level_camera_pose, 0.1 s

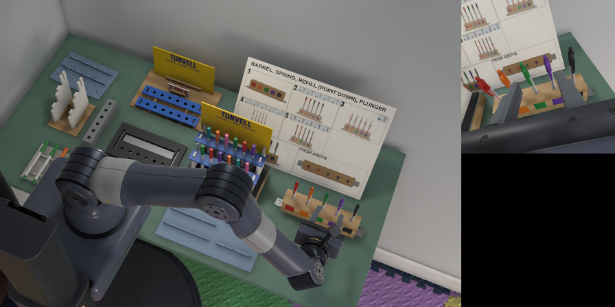R 314 1537 725, 37 38 85, 92 0 -40, 50. Base. Camera 1689, 3 86 51, 100 -4 0
R578884431537538585592500460050 B500500500

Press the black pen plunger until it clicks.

R575882430532558575592500461050
